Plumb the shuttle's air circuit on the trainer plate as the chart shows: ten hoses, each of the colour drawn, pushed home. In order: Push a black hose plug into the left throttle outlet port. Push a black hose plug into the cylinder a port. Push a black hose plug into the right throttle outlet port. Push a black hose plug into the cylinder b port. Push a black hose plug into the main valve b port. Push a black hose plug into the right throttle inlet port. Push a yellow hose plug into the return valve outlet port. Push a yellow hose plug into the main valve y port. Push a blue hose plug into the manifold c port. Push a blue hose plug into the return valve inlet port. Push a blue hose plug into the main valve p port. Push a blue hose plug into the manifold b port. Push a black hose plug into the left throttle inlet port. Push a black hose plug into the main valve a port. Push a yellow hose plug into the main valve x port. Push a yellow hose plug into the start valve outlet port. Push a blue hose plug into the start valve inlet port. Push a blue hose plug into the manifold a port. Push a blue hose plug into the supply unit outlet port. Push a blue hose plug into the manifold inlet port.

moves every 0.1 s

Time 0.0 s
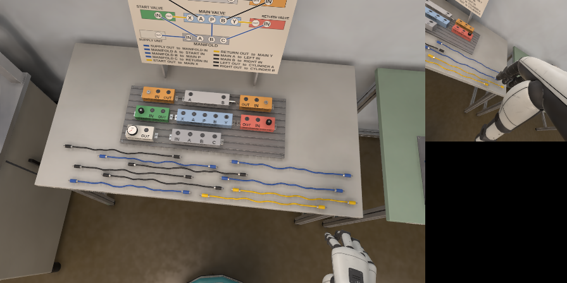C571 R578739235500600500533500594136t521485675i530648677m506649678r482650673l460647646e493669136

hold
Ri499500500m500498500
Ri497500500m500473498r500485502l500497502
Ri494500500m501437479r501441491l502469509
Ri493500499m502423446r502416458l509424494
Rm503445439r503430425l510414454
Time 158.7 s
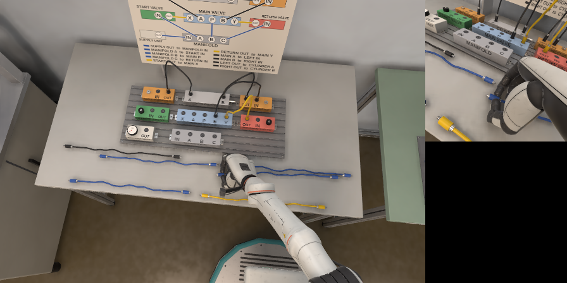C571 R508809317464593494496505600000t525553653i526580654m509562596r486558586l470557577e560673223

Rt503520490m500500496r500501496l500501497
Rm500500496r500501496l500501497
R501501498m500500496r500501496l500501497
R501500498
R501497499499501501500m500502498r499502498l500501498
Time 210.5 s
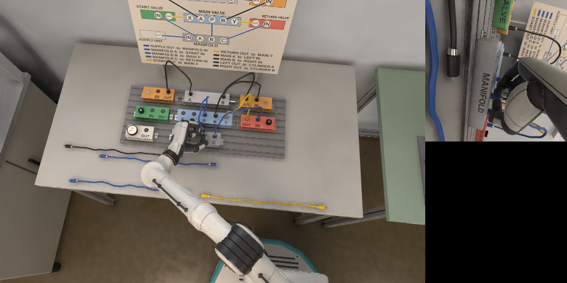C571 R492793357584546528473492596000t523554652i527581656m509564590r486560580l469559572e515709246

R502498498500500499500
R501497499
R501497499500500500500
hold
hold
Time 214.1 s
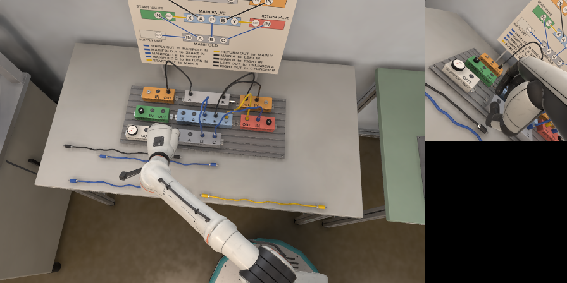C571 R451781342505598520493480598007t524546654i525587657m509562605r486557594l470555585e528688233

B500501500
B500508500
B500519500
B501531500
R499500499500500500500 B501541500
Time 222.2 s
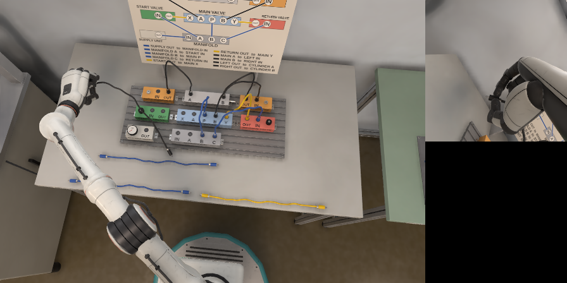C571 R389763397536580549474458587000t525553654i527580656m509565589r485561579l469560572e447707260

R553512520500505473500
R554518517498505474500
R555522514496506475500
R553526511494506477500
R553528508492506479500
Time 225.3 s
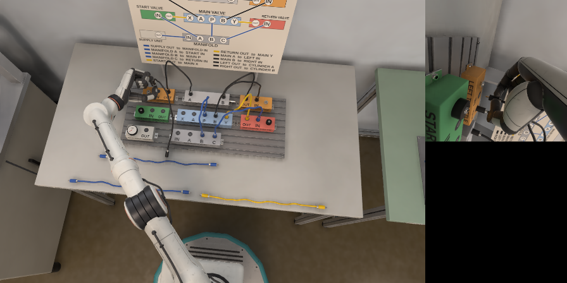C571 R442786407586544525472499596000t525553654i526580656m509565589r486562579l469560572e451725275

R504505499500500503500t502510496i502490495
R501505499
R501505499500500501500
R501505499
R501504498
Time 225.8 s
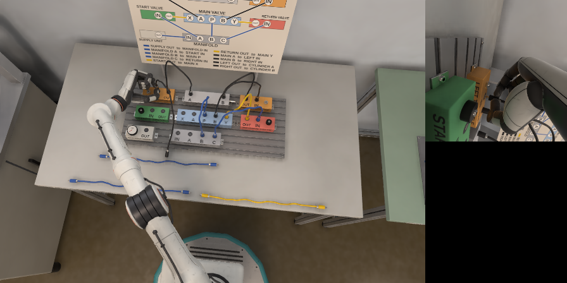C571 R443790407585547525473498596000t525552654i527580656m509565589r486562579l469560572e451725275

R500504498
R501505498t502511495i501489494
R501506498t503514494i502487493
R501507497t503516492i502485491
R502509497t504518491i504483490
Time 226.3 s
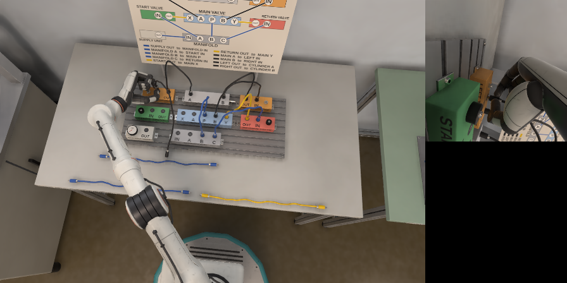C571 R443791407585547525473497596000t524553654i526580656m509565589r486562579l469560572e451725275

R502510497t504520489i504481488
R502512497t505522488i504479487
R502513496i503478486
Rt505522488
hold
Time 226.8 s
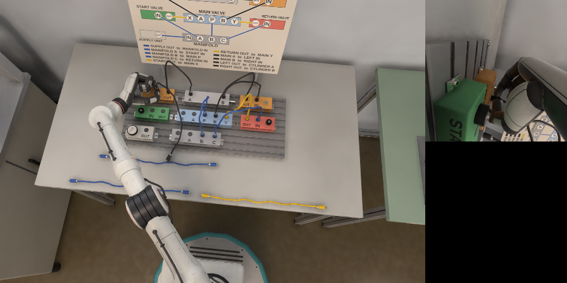C571 R443793407585547526472497596000t521553654i526580657m509565589r486562579l469560572e451726275

hold
hold
hold
hold
R502504498
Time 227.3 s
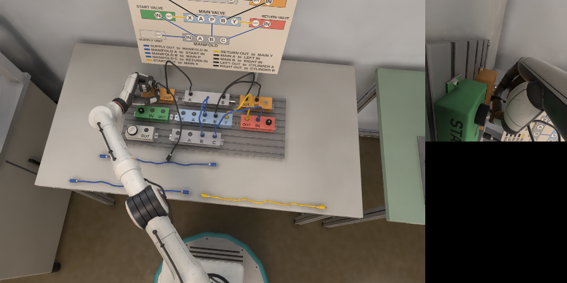C571 R443793407585547526472497596000t521554654i526580657m509565589r486562579l469560572e451726275

R501501498500500500500
R501498499
R501496499
hold
Rt505518490i504482489m500500499r500500499
Rt504517491
Rt504520489i504480488
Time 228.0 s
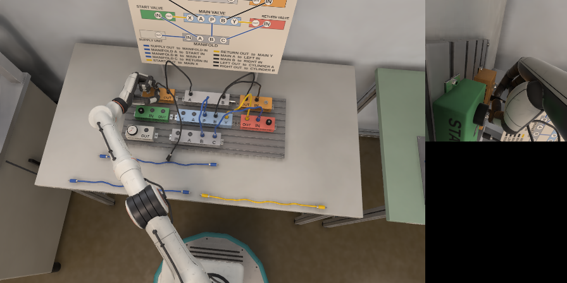C571 R443793407585547526472497596000t523553654i526580657m509565588r486562579l469560572e451725275

R500497499t503516492i503484491m500500501
Rt501506497i501494497
Rt500499500i500501500m500500501
Rm500500499
Rt500498500i500502500m500500499
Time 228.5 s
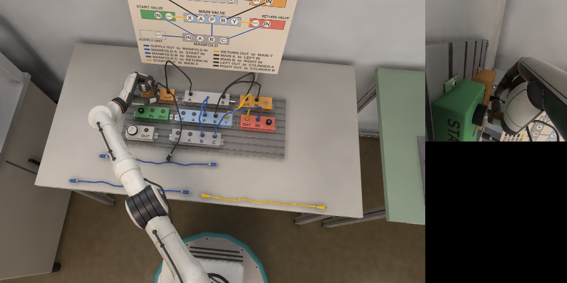C571 R442793407585547526472497596000t523552655i526581657m509565589r486562579l469560572e451725275

Rt500498500i500503500
Rt500494500i499506500m500499503r500499502l500499502
Rt501494500m500498509l500499504
Rt501497500m500497511r500497509l501497508
Rm499498511r500498505l501498505
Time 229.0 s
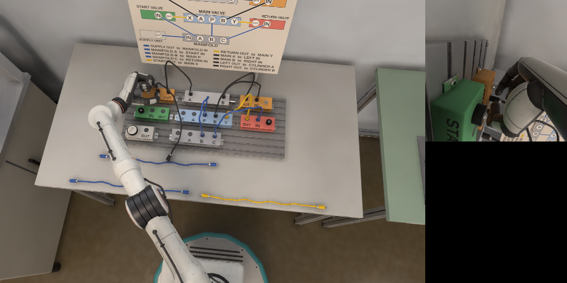C571 R442793407585547526472497596008t523546654i525587657m509562596r486560583l468558576e451725275

R500498498t501500500m499500508r500498509
R492492496t501500500m500500503r500499507l501500502
R484486492500499500500m500501503r500499506
R482483486498497500500l501500502
R486484482496494500500r500500501l500500502
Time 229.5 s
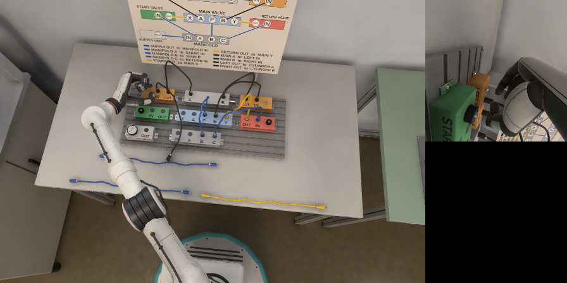C571 R437788404584547527470498595008t524546654i525588657m509562604r486557593l470556581e449723273

R493487477494490501500l500500502
R502490473493488503500m500500501l500500503
R508491469493487506500
R511493467493486508500l501499502
R512493465493486511500
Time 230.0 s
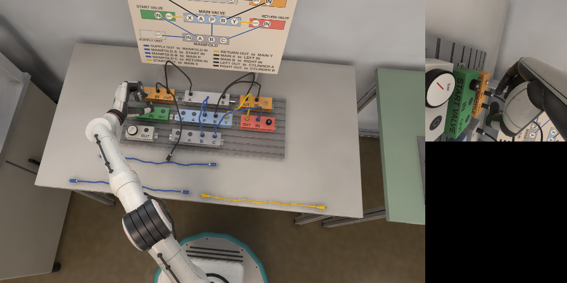C571 R436783390573555541448506585007t524546654i525588657m509561605r486557594l469556584e459697259

R513493462493487514500
R515492460492487517500
R518494457491487519500
R519495459492489519500
R514498471494494514500
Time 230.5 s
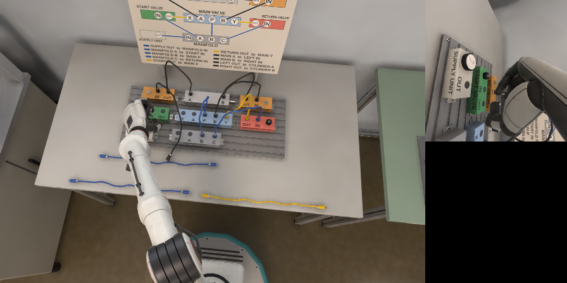C571 R441781369541577549427496569007t524546654i525588657m509561605r486557594l470555585e479676238

R508501485495498509500
R505504490496499506500
R507502491497499504500
R507502490497498504500
R506501490498498505500
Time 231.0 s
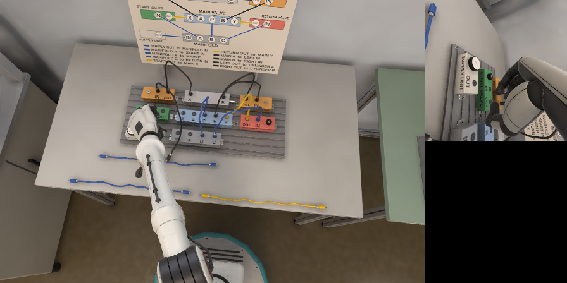C571 R444782363531583546425492566007t524546654i525588657m509561605r486557594l470555585e484673233

R506501490498498505500
R505499491499498504500
R506500491498499504500
R511504482494497508500
R520507470489494513500
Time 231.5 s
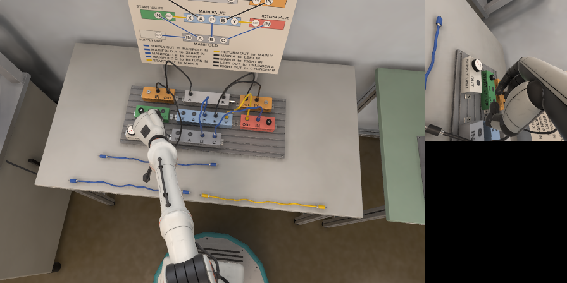C571 R446782357520588543423486563007t524546654i525588657m509561605r486557594l470555585e488672229

R528510464486492516500
R529514467485493514500
R525515476485494509500
R521515483486495505500
R514511490490497503500
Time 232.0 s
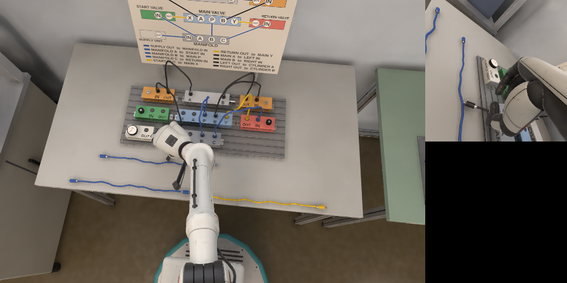C571 R458789341496597522419484556007t524546654i525588657m509561605r486557594l470555585e494671229

R507505496
hold
hold
R500499499
hold
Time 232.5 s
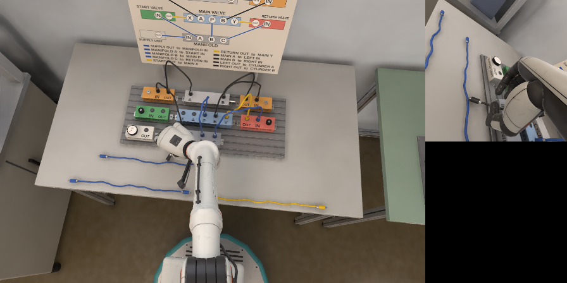C571 R459791340494598518419485556007t524546654i525588657m509561605r486557594l470555585e495672230

hold
R500500499
hold
hold
hold
R497507495499499501500
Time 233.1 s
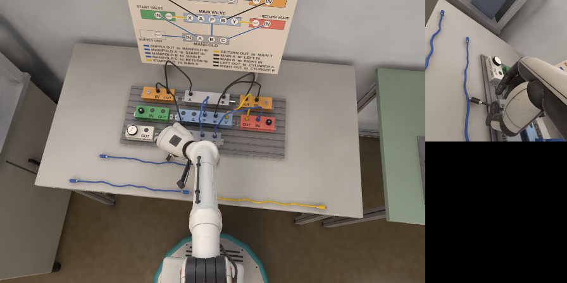C571 R459791340494598518419485556007t524546654i525588657m509561605r486557594l470555585e495672230

R493515492
R491520490498498502500
R491520490498498502500
R494518494498498502500
R497514498
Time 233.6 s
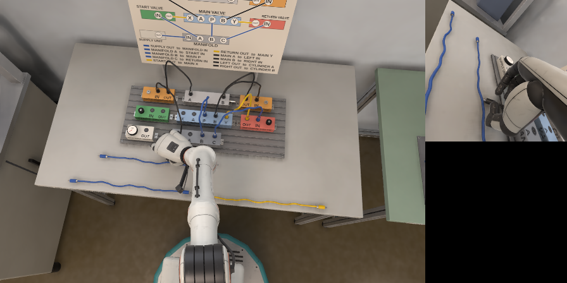C571 R454802336491599514417485554007t524546654i525588657m509561605r486557594l470555585e494674236

R500511501
R501510502
R501509503
R502507503
R501504502
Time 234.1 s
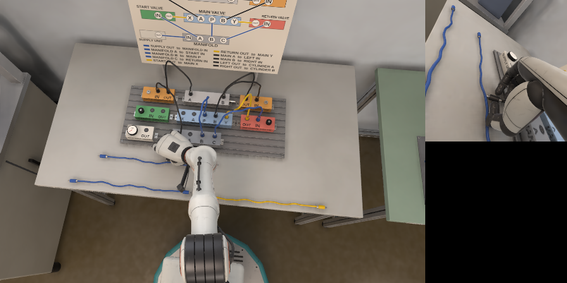C571 R454807338491599514417485554007t524546654i525588657m509561605r486557594l470555585e494676241

hold
hold
Rt500503500i500497500
R501499499t500505500i501495500
Ri501495500
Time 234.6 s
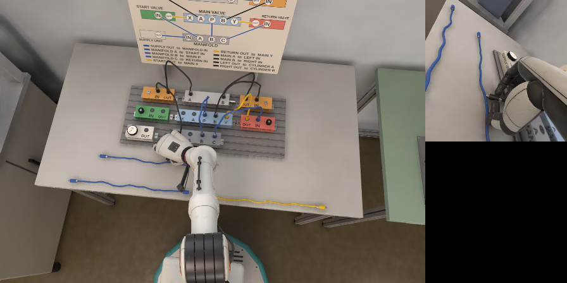C571 R454807338491599514417485554004t525548654i525586657m509561605r486557594l470555585e494676242

Rt500503500i501494499
Rt500502500i500494499
Rt500502498i500496498m500500499l500500499
Rt501511494i502489494m500500496r500500496l500501497
Rt503520489i504482488m500499495l501500496
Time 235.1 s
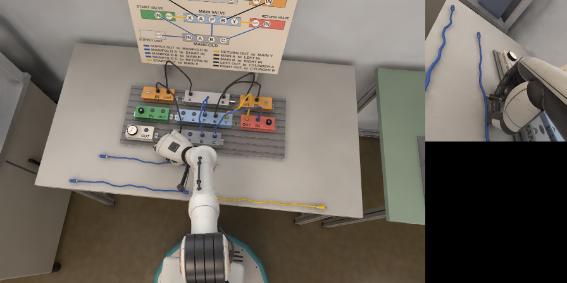C571 R454807338491599514417485554000t524551653i526580656m509562603r486557591l470556582e494676242

Rt503521489i504481488m500500495r500500496l501501496
Rt503522489i504479488m500500495r500500496l501501496
Rt503521490m500500496r500500496
Rm500500496r500501496l500501497
Rm500500496r499501496l500501497
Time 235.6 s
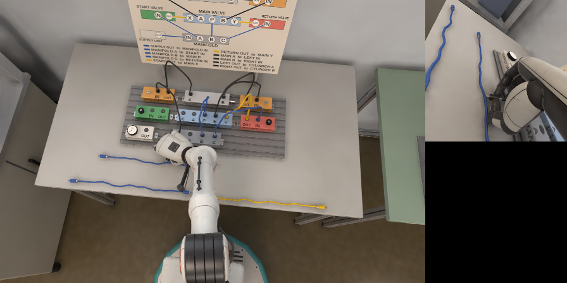C571 R454807338491599514417485554000t524552653i526580656m509561595r486558585l470558577e494676242

R501498499m500500496r499501496l500501497
R501491499i504479488m500500496r499501496l500501497
R501484500
R501477503502501498500m500502498r500502498l500501498
R501474507504502494500
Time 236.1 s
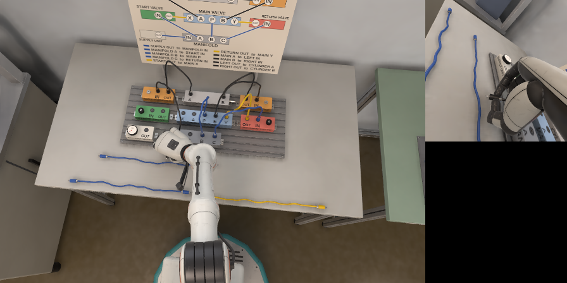C571 R455800339493598516418485555000t524552653i526580656m509563590r486559581l469559573e494674238

R502475514508503489500
R504478521512505485500t503522489m500501499r500502499
R506480526514507483500
R508480529516507482500
R510483528517507482500
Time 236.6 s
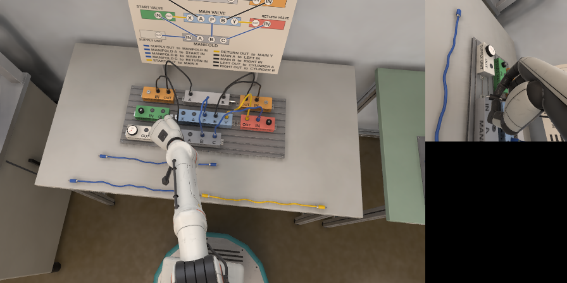C571 R460788354524590537421495561000t524552653i526580656m509564589r486561580l469559572e491672230

R511485528517507483500
R514488529516508483500
R517490531517509482500
R520495532518508482500
R522499532517508482500
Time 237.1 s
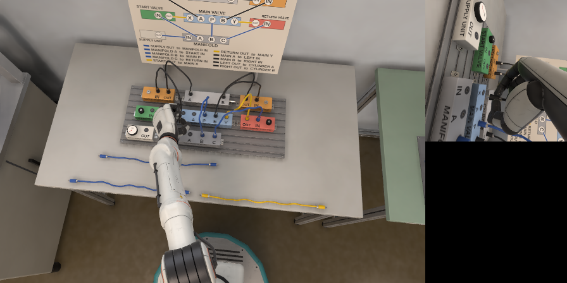C571 R471783372556563554431499572000t523552653i526580656m509564589r486561580l469559572e485674236

R522504528515507484500
R521507522512506486500
R517507515509504489500
R512506509506502493500
R507503504503501496500
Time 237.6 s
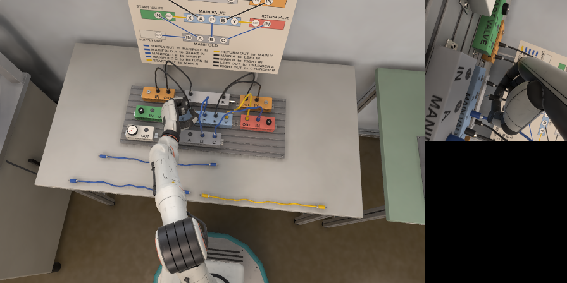C571 R480785381571542557437500578000t523552653i526580656m509564589r486561580l469559572e480681249

hold
hold
hold
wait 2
R502500499
hold
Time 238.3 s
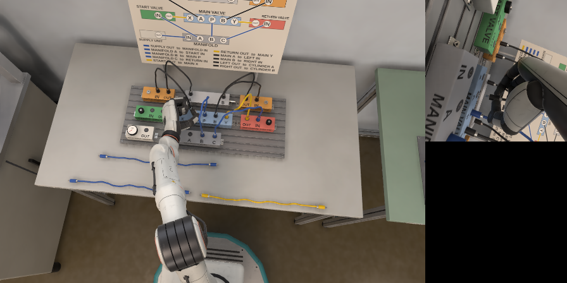C571 R480785382571541557437500578000t523552653i526580656m509564589r486561580l469559572e480682250

hold
hold
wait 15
R503501499501500503500
R505504499501500506500
R505505500500500506500
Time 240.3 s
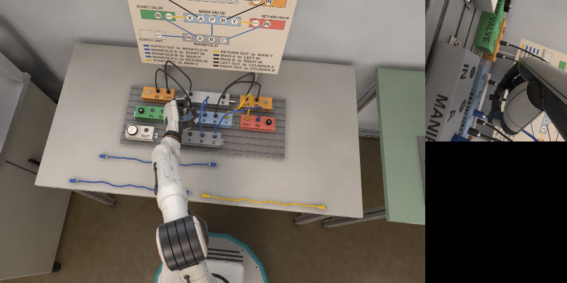C571 R481786382570543557438498578000t523552653i526580656m509564589r486561580l469559572e481682250

R503505500500500505500
R502505500
R502505499
R501505499
R501504499
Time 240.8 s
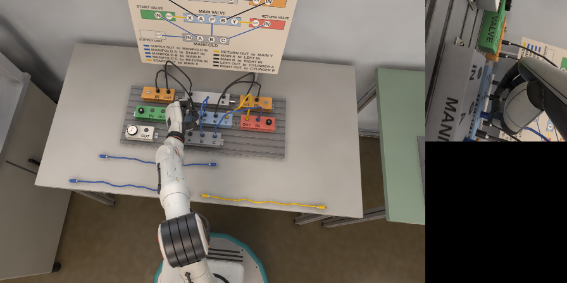C571 R482790382567547557438494578000t523552653i526580656m509564589r486561580l469559572e481683252

R501503498
R503504497
R503506496
R504508496500500500500
R504510496
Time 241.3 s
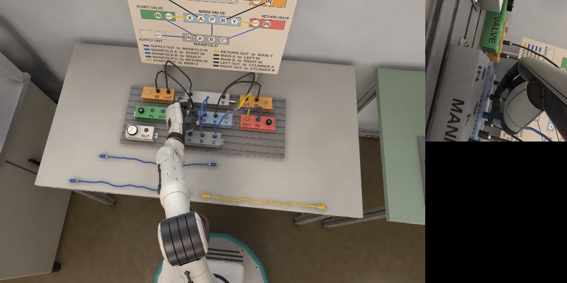C571 R482791382567546558438493578000t523553653i526580656m509564589r486561580l469559572e481683253

R505512495
R505513495
R504514495
R504511496
hold
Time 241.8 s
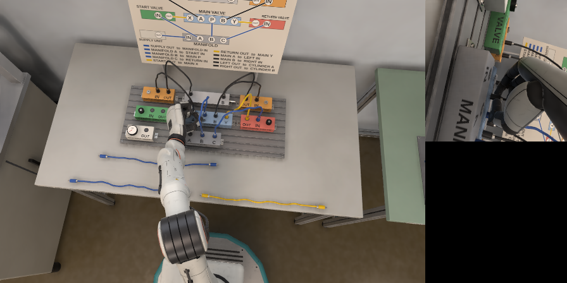C571 R482793382567547558438492578000t522554653i526581656m509564589r486561580l469559572e481684254

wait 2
R503506497499500499500
R502503498
R502500498500500500500
R501498498
R501497499
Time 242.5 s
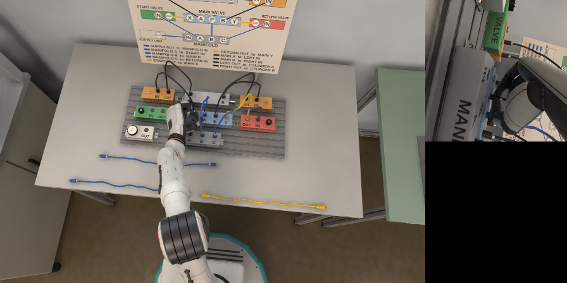C571 R482793382567547557438492578000t523553653i526581656m509564589r486561580l469559572e481684253

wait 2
Rt504519491i504480489m500500501r499500500
Rt502509496i502490494m500498507r500498505l500500503
Rt501497500i500502499m500497511r500495508l502496507
Rt501493501i499506500m500500509r500498507l501496510
Rt501493501i499507500m500500505r500499504
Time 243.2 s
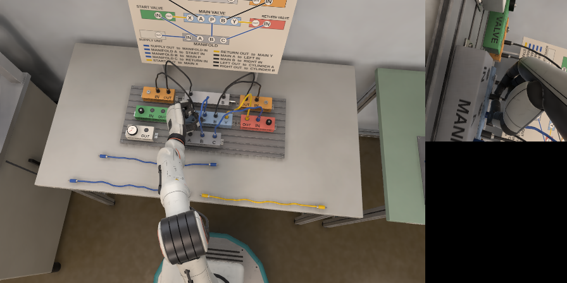C571 R482792382567547558438492578001t524550654i526584656m509561599r486557587l470556579e481684253

Rt500494501m500500503r500500503l500500505
Rt500498500i500502500m500500503r500500503
Ri500499500m500500503r500500503
R497496495t500501500m500500503r500500503
R491490489r500500503
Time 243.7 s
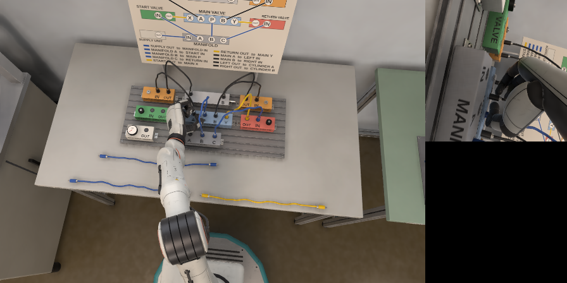C571 R482792381567547558438492578008t525545654i525588656m509562604r486557592l469556584e481683252

R484485483
R480485479498501502500r500500501
R479489474494502504500
R477494468490503508500
R476498464487503511500
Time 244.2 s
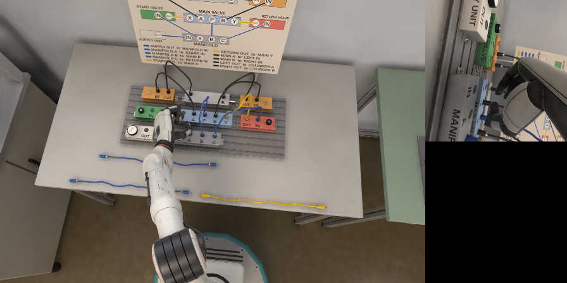C571 R471787369565555552440494580007t525546654i525587656m509561605r486557594l469556584e480677241

R476500461485503514500
R476500460486503516500
R475500459486502518500
R477501461487501519500
R478501463488501519500
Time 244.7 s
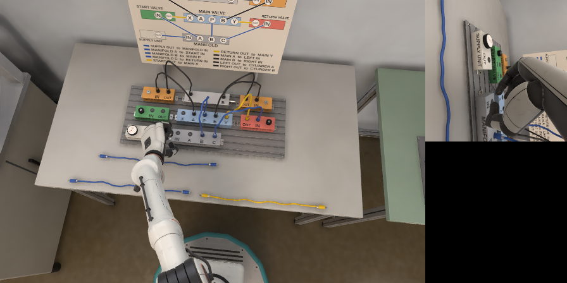C571 R456789347546582534444497583007t525546654i525587656m509561605r486557594l469556584e485671226

R482502468490501517500
R485502474493501514500
R491502483495501510500
R496501492497500505500
hold
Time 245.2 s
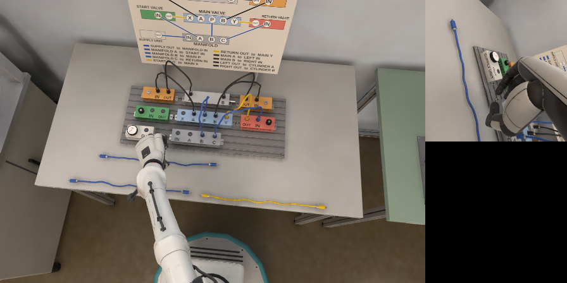C571 R448790335527593524446494584007t525546654i525587656m509561605r486557594l469556584e488669219

hold
hold
B500497500
B500489500
B500478500
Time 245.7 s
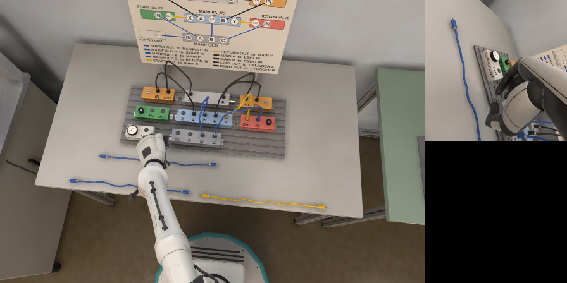C571 R449790335528593524446495584007t525546654i525587656m509561605r486557594l469556584e490669219

R503499499 B500467500
B499456500
B499448499
B499442499
B499437499
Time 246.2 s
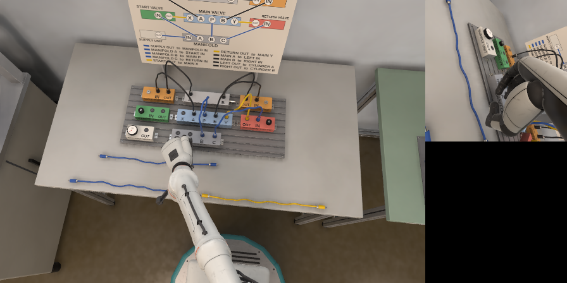C571 R471790332528593523446495584007t525546654i525587656m509561605r486557594l469556584e515669216

B499436500
B500435500
B500437499
B499442499
B499448500
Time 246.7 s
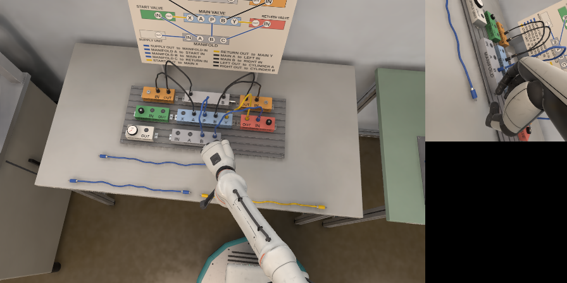C571 R509790328527593523446495584007t525546654i525587656m509561605r486557594l469556584e549669212

B499457500
B500467500
B500478500
B500489500
hold
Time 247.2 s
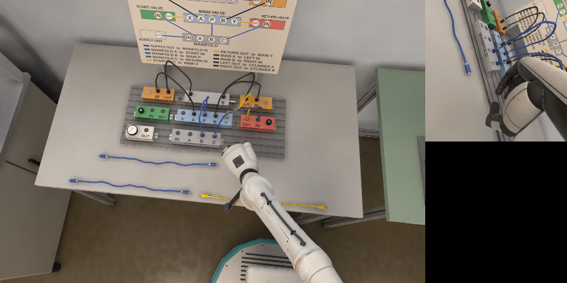C571 R525790326527593523446494584007t525546654i525587656m509561605r486557594l469556584e565669210

hold
hold
hold
R495494499499505502500
R488489498497509505500
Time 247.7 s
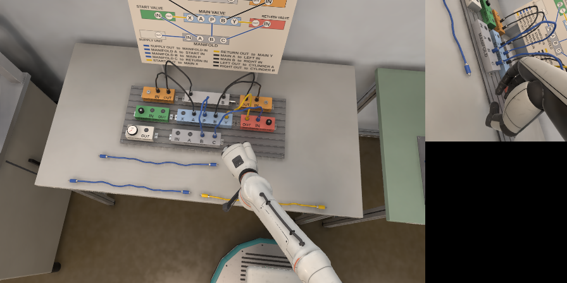C571 R524789326527594522449495586007t525546654i525587656m509561605r486557594l469556584e565669210

R483485496495513508500
R481484495493516510500
R479483495490517513500
R480485494487517515500
R482488492486515516500
